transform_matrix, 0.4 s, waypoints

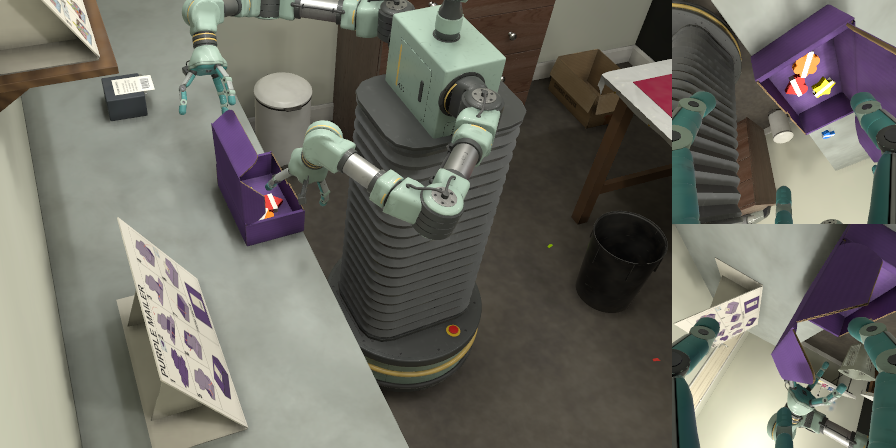R 597 -115 1128, 15 75 -64, -99 15 -6, 132, tips 0 -74 147, 64 37 147, -64 37 147. L 463 127 1052, -1 -50 -86, 100 -2 0, 139, tips 0 77 147, 67 -39 147, -67 -39 147. Base. Camera 994 1342 2269, -32 -62 -72, -91 41 6
right matrix: -0.055 -0.987 0.151 0.597 -0.642 0.151 0.752 -0.115 -0.765 -0.055 -0.642 1.128; gripper: 0.132; thumb: 0.000 -0.074 0.147; index: 0.064 0.037 0.147; middle: -0.064 0.037 0.147
left matrix: 0.021 1.000 -0.007 0.463 0.864 -0.021 -0.503 0.127 -0.503 0.004 -0.864 1.052; gripper: 0.139; thumb: 0.000 0.077 0.147; index: 0.067 -0.039 0.147; middle: -0.067 -0.039 0.147
base: 0.000 0.000 0.000

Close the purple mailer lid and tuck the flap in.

right matrix: 0.046 -0.997 0.055 0.616 -0.823 -0.007 0.568 -0.113 -0.566 -0.071 -0.821 1.111; gripper: 0.141; thumb: 0.000 -0.079 0.147; index: 0.068 0.039 0.147; middle: -0.067 0.039 0.147
left matrix: 0.036 0.999 0.019 0.521 0.833 -0.020 -0.553 0.167 -0.552 0.036 -0.833 1.130; gripper: 0.141; thumb: 0.000 0.078 0.146; index: 0.068 -0.039 0.147; middle: -0.068 -0.039 0.147
